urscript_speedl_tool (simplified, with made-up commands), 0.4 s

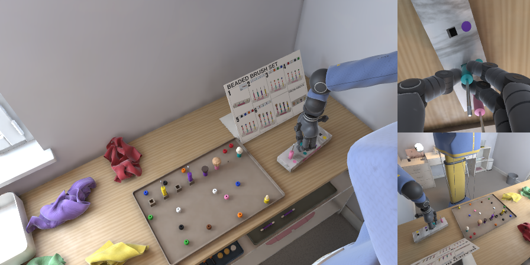R 375 1183 839, -1 100 0, 24 0 -97, 1, tips 0 -13 175, 15 13 177, -15 8 176. Base. Camera 1258, -5 79 61, 100 6 0

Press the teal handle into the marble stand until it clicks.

speedl(in_tool([0.001, -0.002, -0.004, 0.00, 0.00, 0.00]), a=5)
rq_move(255)
set_thumb([0.000, 0.016, -0.010])
set_index([0.000, -0.011, -0.004])
set_middle([0.000, -0.014, -0.008])
set_base([0.000, 0.000, 0.000])
